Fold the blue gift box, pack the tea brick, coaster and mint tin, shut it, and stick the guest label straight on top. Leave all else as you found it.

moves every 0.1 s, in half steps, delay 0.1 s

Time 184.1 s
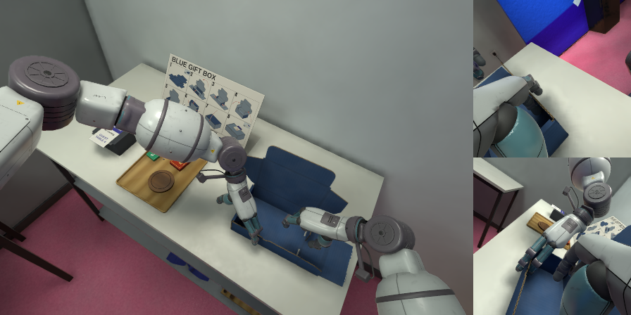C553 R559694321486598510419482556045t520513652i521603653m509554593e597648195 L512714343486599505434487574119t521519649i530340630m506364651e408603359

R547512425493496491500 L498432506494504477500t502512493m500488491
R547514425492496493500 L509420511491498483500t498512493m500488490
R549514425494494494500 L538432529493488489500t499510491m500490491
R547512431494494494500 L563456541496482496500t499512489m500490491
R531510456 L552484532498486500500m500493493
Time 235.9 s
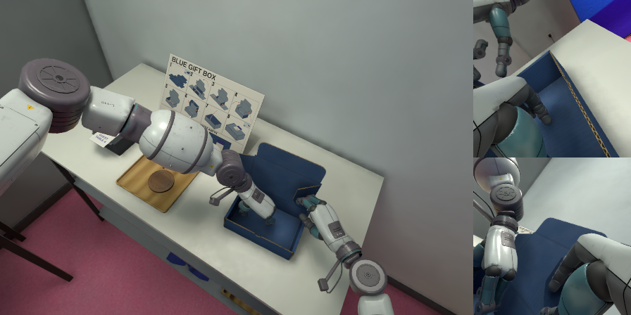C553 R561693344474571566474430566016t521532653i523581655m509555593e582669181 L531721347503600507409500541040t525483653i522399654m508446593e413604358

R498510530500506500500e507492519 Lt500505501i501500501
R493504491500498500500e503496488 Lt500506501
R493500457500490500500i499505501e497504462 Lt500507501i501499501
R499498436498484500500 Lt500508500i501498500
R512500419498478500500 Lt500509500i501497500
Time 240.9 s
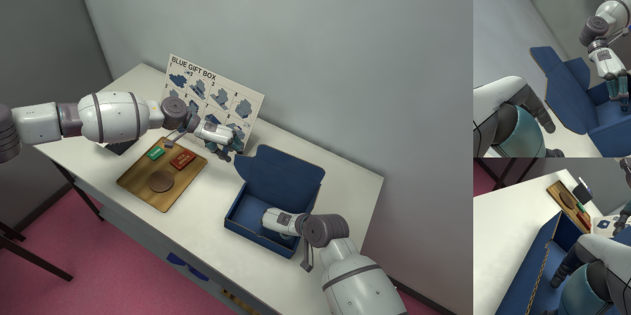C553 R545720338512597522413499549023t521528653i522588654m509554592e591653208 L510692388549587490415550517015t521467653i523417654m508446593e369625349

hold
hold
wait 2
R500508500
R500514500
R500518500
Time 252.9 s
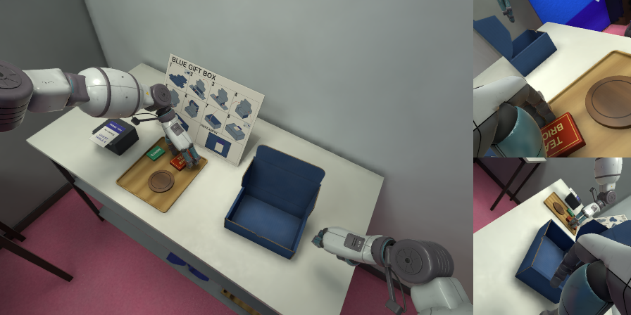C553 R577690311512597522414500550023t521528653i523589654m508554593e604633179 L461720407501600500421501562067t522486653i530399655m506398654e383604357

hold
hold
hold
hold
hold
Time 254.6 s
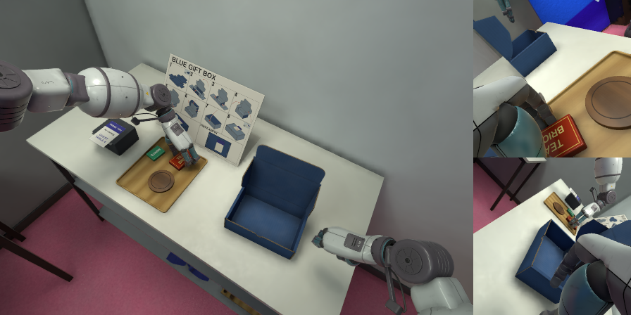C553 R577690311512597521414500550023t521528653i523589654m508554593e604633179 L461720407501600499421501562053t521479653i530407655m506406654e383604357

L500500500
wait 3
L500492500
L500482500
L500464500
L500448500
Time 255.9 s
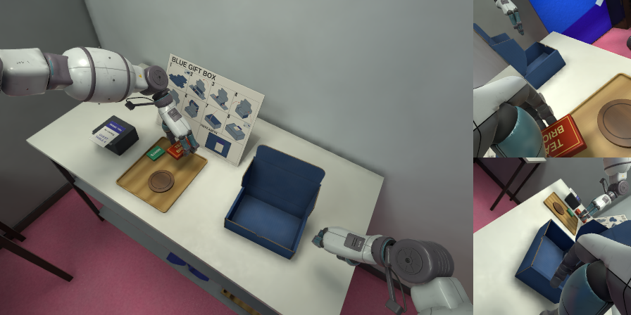C553 R577690311512597522414500550023t521528653i523589654m508554593e604633179 L461700405501600500421501561052t522479653i530407655m506406654e375592356

L540482417500488500500e457484487
L545494405498486500500e465482487
L547492403500484498500e476476492
L545496403498484498500e476486492
L545498401498486498500e480496493
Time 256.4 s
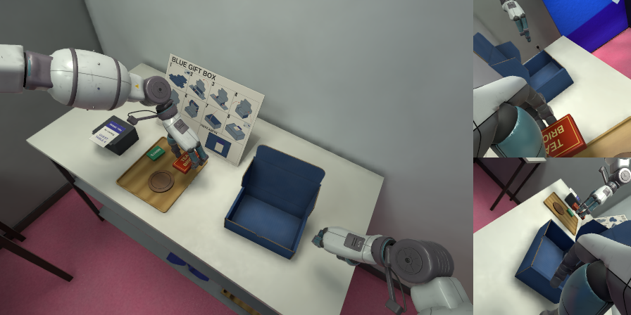C553 R577690312512597522414500550023t521528653i523589654m508554593e604633179 L471695384501600500414501552052t522479653i530407655m506406654e366585354

L545496403498486500500e486500495
L545496405500484500500e494496498
L545500403500484500500e502496500
L549496405500486498500e508500503
L558494414498486498500e529496510
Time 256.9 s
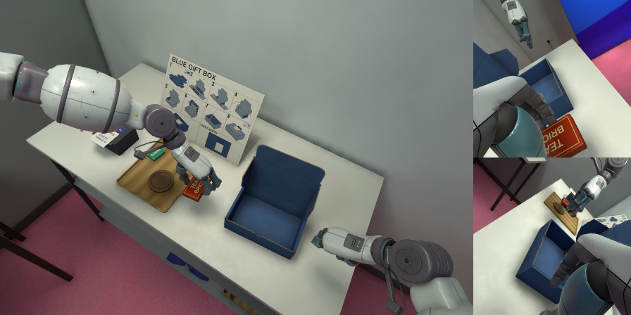C553 R577690311512597521414500550023t521528653i523589654m508554593e604633179 L482695359500600500408500539052t522479653i530407655m506406654e364583353

L570500423498486498500e561480518
L585496438498488498500e601448523
L590494446500490500500e623430519
L571502459500492500500e609442512
L548500471500494500500e580458504
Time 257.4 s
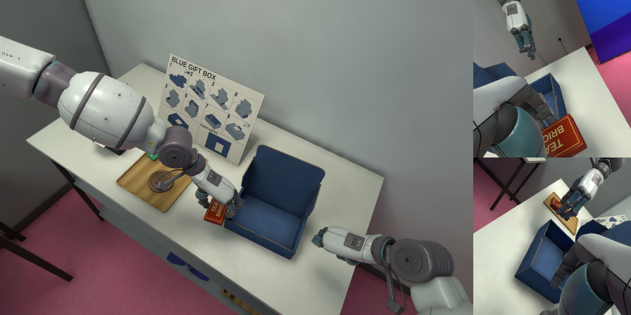C553 R577690311512597521414500550023t521528653i523589654m508554593e604633179 L502694339501600500404501528052t522479653i530407655m506406654e389571357

L536500478498496500500e578450498
L533498480498496498500e607420488
L537498485e605426483
L555502488500496502500
L581502496498494502500
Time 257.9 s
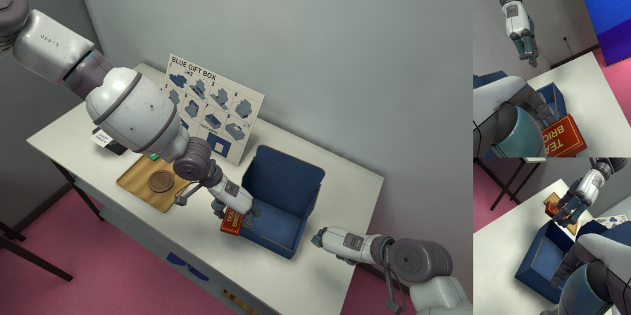C553 R576690312512597521414500550023t521528653i523589654m508554593e604633179 L511694334502600499403502524052t522479653i530407655m506406654e408558355

L598502507500492500500
L597508517502492500500
L588520528504492498500
L568542533e554550500
L540540527e528550506
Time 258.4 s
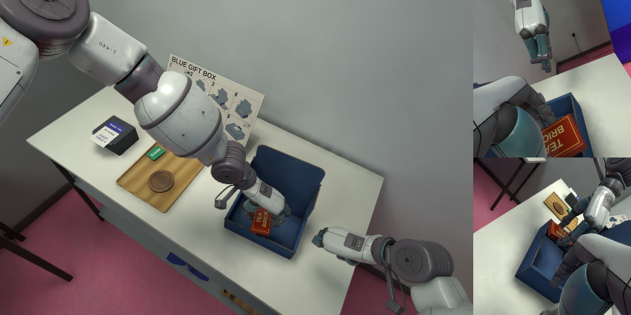C553 R577690312512597522414500550023t521528653i523589654m508554593e604633179 L534696336500600499402500518052t522479653i530407655m506406654e433557351

L515520515e512522503
Le506498498
L498498498
L498500498500498500500
hold
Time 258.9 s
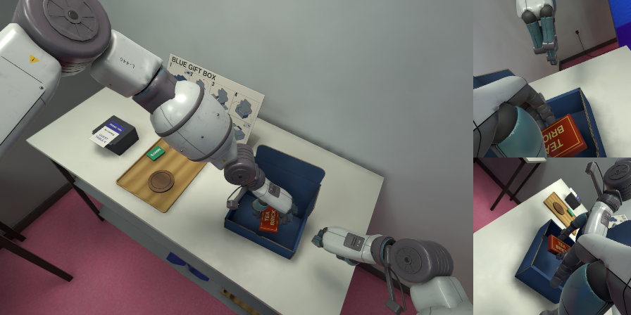C553 R577690312512597521414500550023t521528653i523589654m508554593e604633179 L539701339501600500401501517052t522479653i530407655m506406654e436564352

L500508502500500500500
L498534502500500498500
L498554502498500496500
L500558500
L500552502500500498500
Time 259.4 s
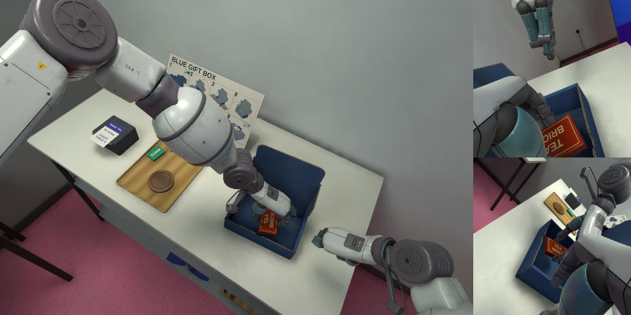C553 R577690311512597521414500550023t521528653i523589654m508554593e604633179 L539707339502600499401502517052t522479653i530407655m506406654e437569353

L502546500
L500544498
L498526498
hold
L500498502
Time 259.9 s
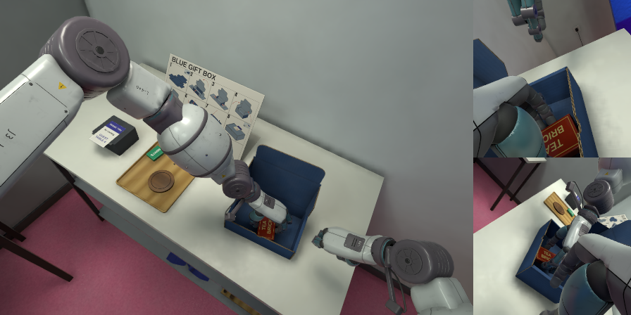C553 R577690311512597521414500550023t521528653i523589654m508554593e604633179 L539719339503600499401503517052t522479653i530407655m506406654e439578354

hold
hold
L502504500
L500510500
L500514500
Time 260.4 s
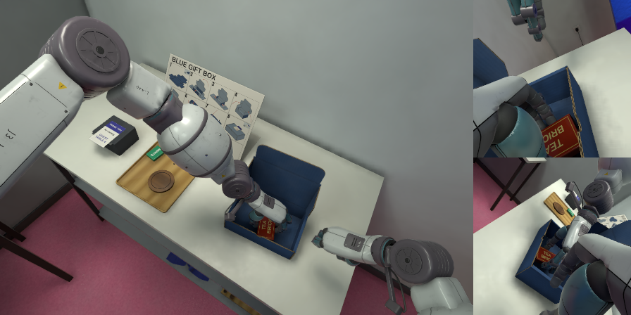C553 R577690311512597522414500550023t521528653i523589654m508554593e604633179 L539719339503600499401503517052t522479653i530407655m506406654e440578353

L500510502
L500510500
L500500500
hold
L500500500
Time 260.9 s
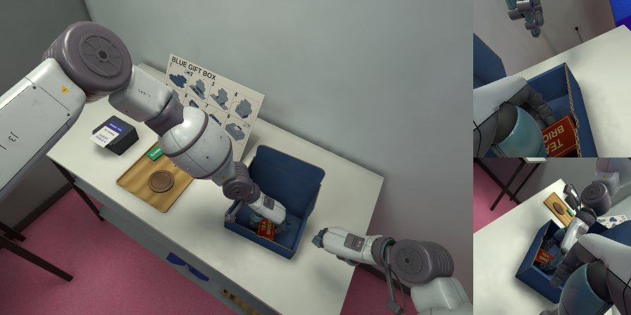C553 R577690311512597521414500550023t521528653i523589654m508554593e604633179 L539720339503600499401503517052t522479653i530407655m506406654e440580353

hold
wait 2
Lt500491499i500506499m500503499
Lt500497500i500502500m500501500
Lt500501500i500499500m500499500
hold
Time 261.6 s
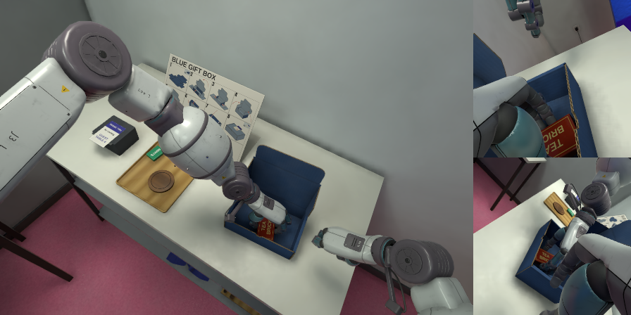C553 R577690311512597521414500550023t521528653i523589654m508554593e604633179 L539720339503600499401503517053t522480653i530407655m506406654e440580354

Lt500501500i500499500m500499500
Lt500501500i500499500m500499500
Lt500503500i500497500m500497500
Lt500505500i500494500m500496500
Li500496500m500496500
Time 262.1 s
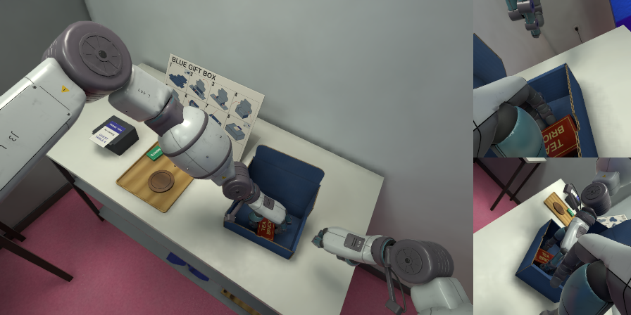C553 R577690311512597521414500550023t521528653i523589654m508554593e604633179 L539720339503600499401503517057t521482653i530404655m506404655e440580354

Lt500504500
hold
Lt500501500
hold
hold
L500472500t500499500
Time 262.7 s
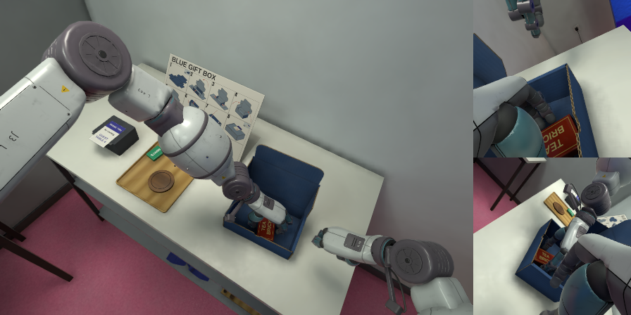C553 R577690311512597521414500550023t521528653i523589654m508554593e604633179 L539720339503600499401503517066t521487653i530400655m506400655e440580354

L500442500
L502420500t500498500
L497424492500500502500t500498500
L495420488
L495420486
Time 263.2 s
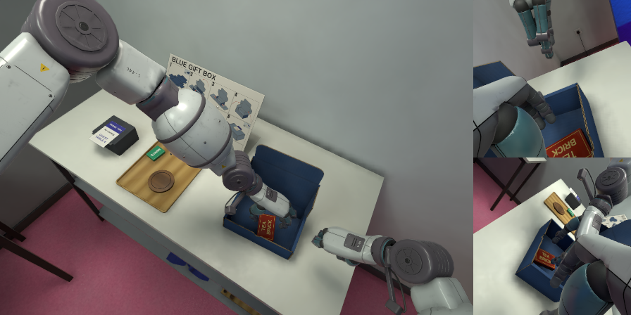C553 R577690311512597521414500550023t521528653i523589654m508554593e604633179 L539705339503600500401503516064t521485653i530400655m506400655e438568352

L497448488
L496482494
hold
hold
hold
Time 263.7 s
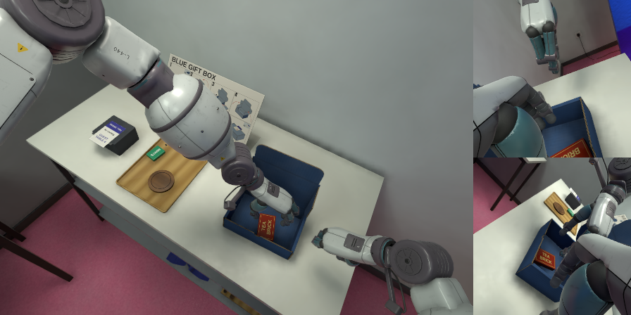C553 R577690311512597521414500550023t521528653i523589654m508554593e604633179 L538696337503600500401503516064t521484653i530400655m506400655e437557350

hold
Li500498500m500501500
Lt500506501i498491501m500514494
Lt500517501i495480501m501535475
Lt500525499i493478499m502542452
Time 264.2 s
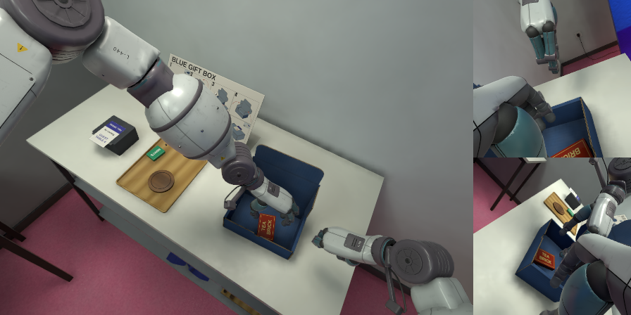C553 R577690311512597522414500550023t521528653i523589654m508554593e604633179 L538696337503600499401503516066t521487654i529395656m506408651e436557350

Lt500522498i494481497m503530448
Lt500514498i496489497m502512468
Lm501503488
Lm500500494
Lt500501500
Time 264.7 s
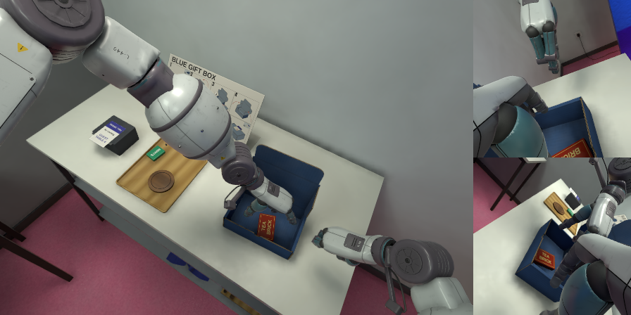C553 R577690311512597521414500550023t521528653i523589654m508554593e604633179 L538696337503600499401503516084t521513652i521371653m509446598e436557350

L496500498t500493501i500503501
L486498495t500489502i500506502
L480498495500502498500t500487501i500510501
L476498494t500489501i500511501
L476500494498502498500i500511500
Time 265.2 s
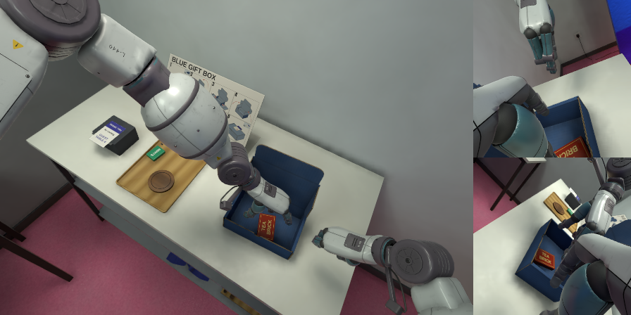C553 R577690311512597522414500550023t521528653i523589654m508554593e604633179 L535695336503600500402503517070t521503653i521380655m508446593e435556350

L476498492t500497499i500510500e471506510
L478500494t500500498i500510500e473504508
L478498492500502498500t500496499i500511496e473502506
L476498492t500492499i501511490e472502506
L455498489500502498500t500491499i502510485e447504512
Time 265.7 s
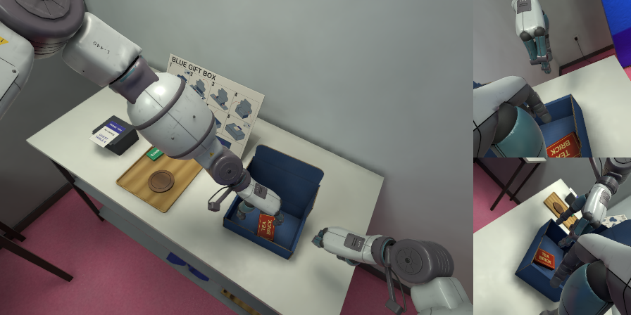C553 R577690311512597522414500550023t521528653i523589654m508554593e604633179 L529695334505600499402505518054t521495654i522397653m508446593e429556352

L425496485500504496500t501491493i503508484e411510518
L414496492498504496500t502489486i501503492
L429492509500502494500t503489481i501502495
L449496516500502496500t501495489
L461502513498502498500t500496494i500501500
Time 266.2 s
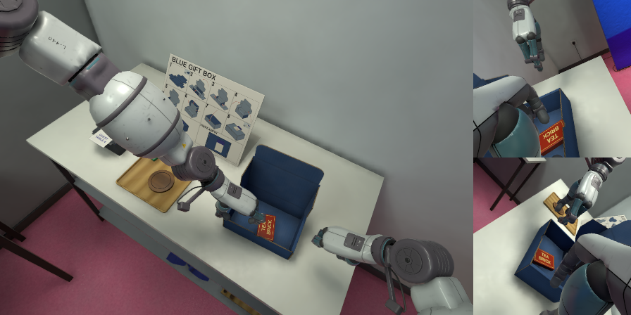C553 R576689312512597522414500550023t521528653i523589654m508554593e604633179 L513694334509600499402509520031t524478637i524407636m508446593e409559356

L479500509t499496502i501505499m500500498
Lt500499498i500501500m500501500
R500500500 Lt500499501i500502499m500500499
Lt500501497i499497500m500500501
Li500498500
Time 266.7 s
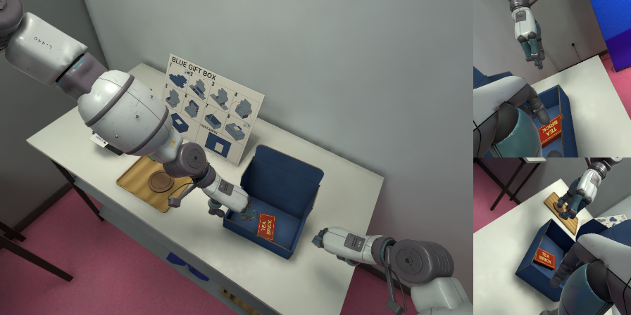C553 R577690311512597521414500550023t521528653i523589654m508554593e604633179 L509694335509600498403510521027t524475636i525410635m508446592e402560356

L502500500
L504500498500500498500
L508500495500500496500
L513500491498498494500
L517498489499496492500
L519496489499496490500
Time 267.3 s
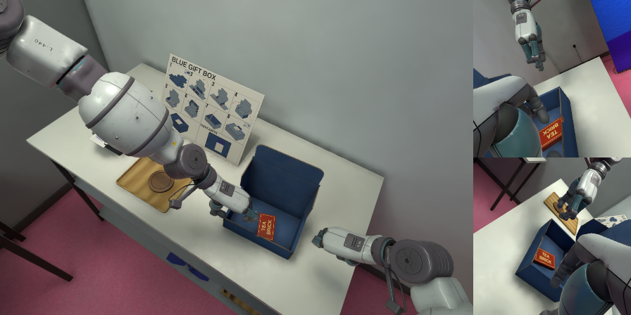C553 R577690311512597521414500550023t521528653i523589654m508554593e604633179 L511694334512599498403512521029t524476633i525408635m508446593e401563357

L519494489499494488500e461552507
L519494491497492486500
L514492495497490486500
L512490501499488488500e446566502
L508490505501488490500e440572500
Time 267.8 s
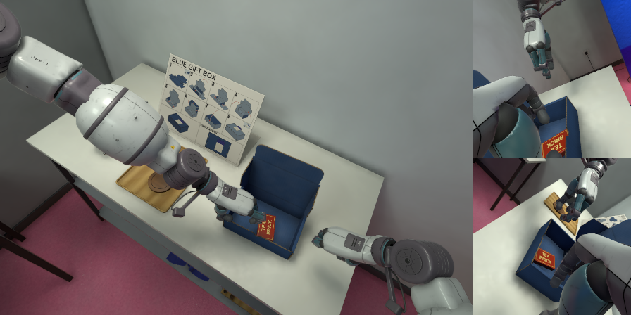C553 R577690311512597521414500550023t521528653i523589654m508554593e604633179 L516692331522598497404522514029t524476633i525408635m508446593e393574358

L499494510501486490500e434576495
L489494515501486492500e429574489
L478494521500486496500e425572483
L468498522500488500500e423570478
L458502523502488502500e423566476
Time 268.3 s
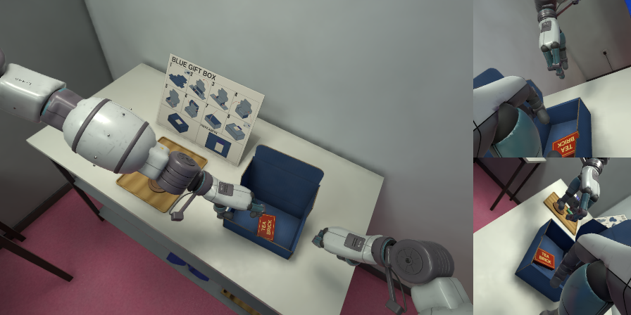C553 R577690312512597522414500550023t521528653i523589654m508554593e604633179 L516690334528596500404528503029t524476633i525408635m508446593e377591357

L450502525502490504500e422560472
L444502524502492506500e422552466
L438500522499494508500e426542465
L432502519499496510500e428534463
L429508513499498510500e432530463
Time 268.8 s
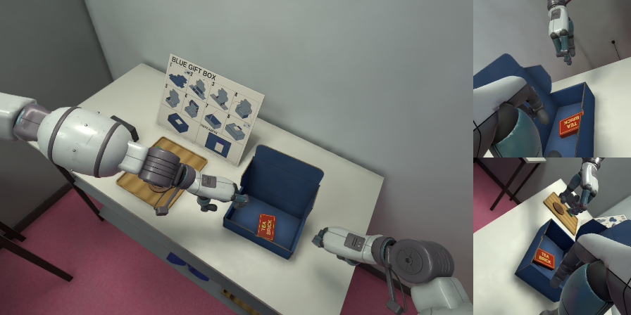C553 R577689312512597522414500550023t521528653i523589654m508554593e604633179 L503690341523597503403523495029t524476633i525408635m508446593e357605349

L431500511499502510500e435522461
L431500507499504510500e442516464
L435498505499504510500e446510466
L440498502497504510500e454506469
L448494500497506508500e460502471
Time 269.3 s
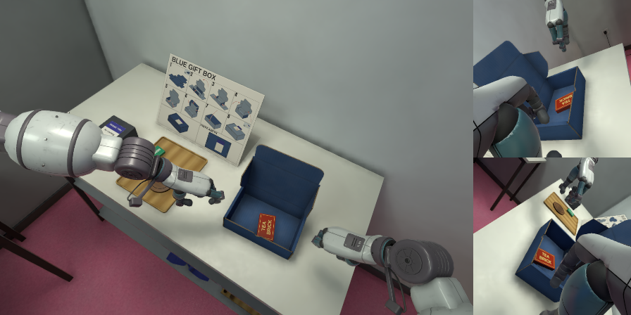C553 R577690311512597521414500550023t521528653i523589654m508554593e604633179 L484691343515599502401515496029t524476633i525408635m508446593e340611340

L454496499498506506500e466500475
L462498497498506506500e471502480
L470496500500504504500e479500484
L480494501500504504500e485496489
L486500499
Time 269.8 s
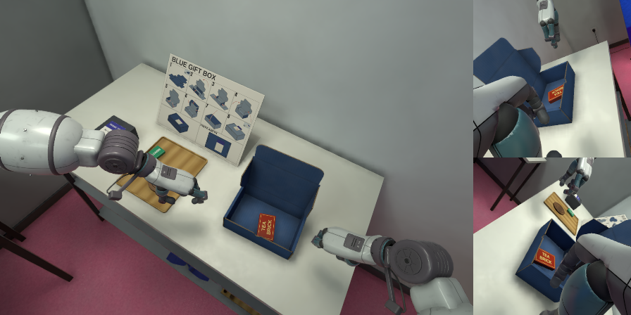C553 R577690311512597522414500550023t521528653i523589654m508554593e604633179 L473689343510600500400510501029t524476633i525408635m508446593e332611334

hold
hold
hold
hold
hold
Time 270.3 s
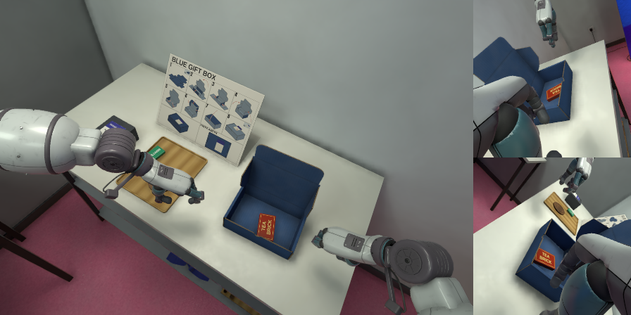C553 R577690311512597521414500550023t521528653i523589654m508554593e604633179 L471689343509600500400509502029t524476633i525408635m508446593e331611333

hold
L472512532500500498500
L443524564500500496500
L428532583500498496500
L428532581500498496500
L428532581
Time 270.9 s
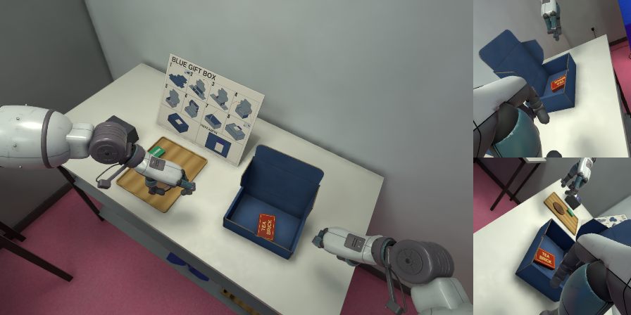C553 R577690311512597522414500550023t521528653i523589654m508554593e604633179 L462693354511599500401511502029t524476633i525408635m508446593e326609329

L430530581500498496500
L432532579
L432532577502500496500
L437536570
L446544560500500498500e504508502
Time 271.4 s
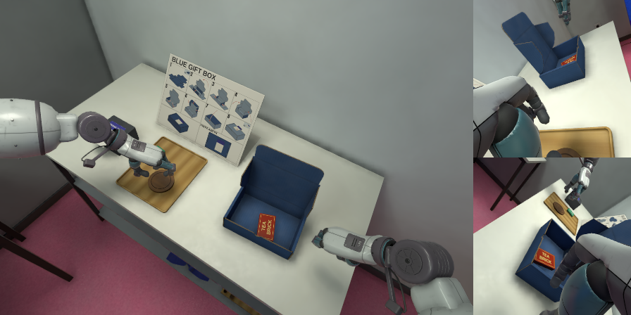C553 R577690311512597522414500550023t521528653i523589654m508554593e604633179 L445701374514599500401514501029t524476633i525408635m508446593e321609325

L469558538
L489564517
L498546502
L500518500502498500500
L500498500
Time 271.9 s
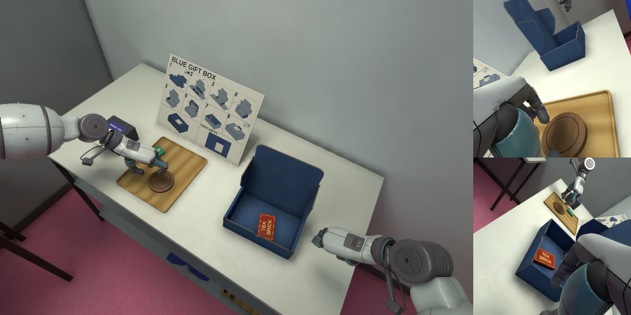C553 R577690312512597521414500550023t521528653i523589654m508554593e604633179 L438715383515599499401515501029t524476633i525408635m508446593e324614327

hold
hold
hold
hold
L502500502
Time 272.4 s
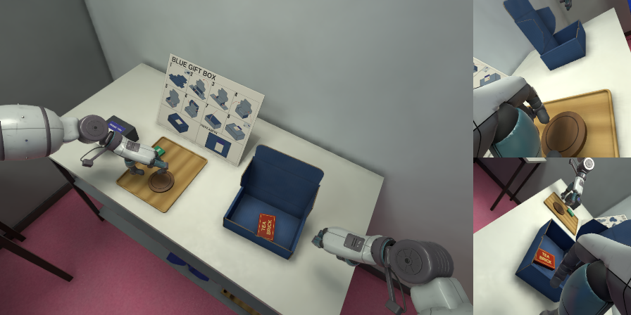C553 R577690311512597521414500550023t521528653i523589654m508554593e604633179 L438715383515599500401515500029t524476633i525408635m508446593e323613326

hold
hold
hold
Li505508504
hold
Li504508504
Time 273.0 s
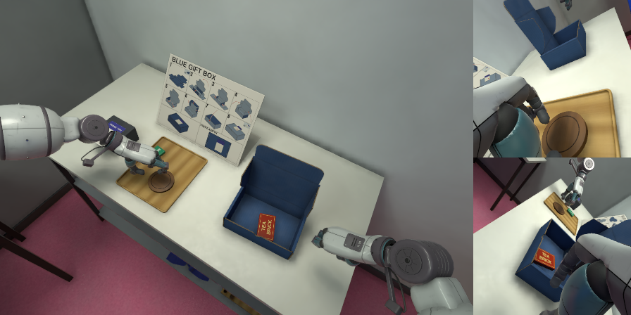C553 R577690311512597521414500550023t521528653i523589654m508554593e604633179 L438715383515599500401515500028t524476633i526409636m508446593e324614327

Li502485504
Li501484504
Li501484503
Li501490502
Li500492502
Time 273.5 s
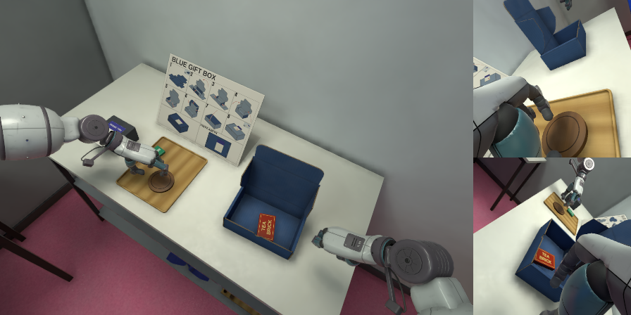C553 R577690311512597521414500550023t521528653i523589654m508554593e604633179 L438715383515599500401515500033t524476633i530400643m508446593e324614327

Li500493502
Li500495502
Li500495502
Li500495502
Li500495502
L500502500i500495502
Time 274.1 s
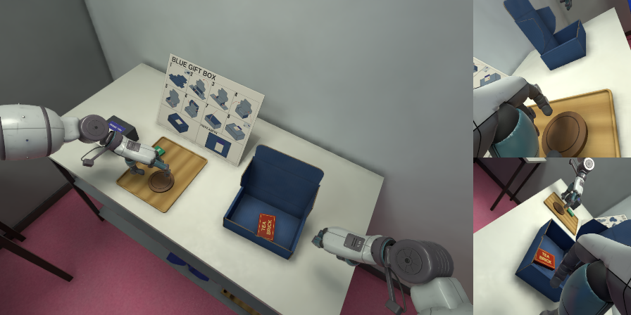C553 R577690311512597521414500550023t521528653i523589654m508554593e604633179 L438715383515599500401515500039t524476633i531386647m508446593e324614327

L500504500i500495501
L500506500i500494501
L500506500i500494501
L500506498i500494501
L500506498i500494500
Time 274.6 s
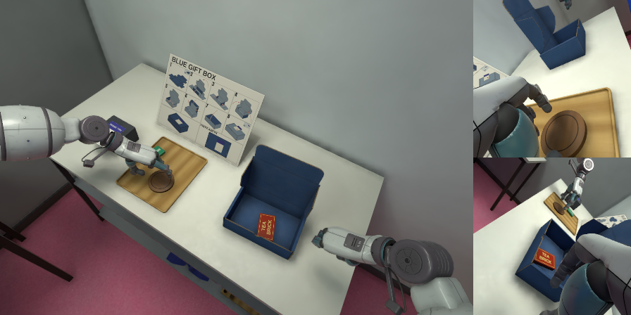C553 R577690311512597521414500550023t521528653i523589654m508554593e604633179 L438716383515599500401515500044t524476633i531377649m508446593e324614327

Li500494500
L500506500i500494500
L500506500i500494500
L500506500i501494499
L502504500i501494499
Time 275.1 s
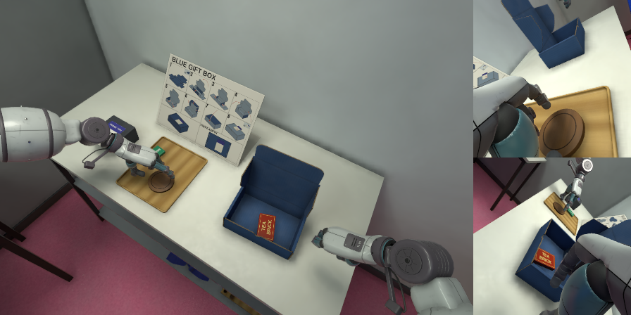C553 R577690311512597521414500550023t521528653i523589654m508554593e604633179 L438717383515599500401515500049t524476633i531368649m508446593e324615327

L502506498i501494499
L500506498i500494499
L500506500i500494498
Li500493498
Li500493497
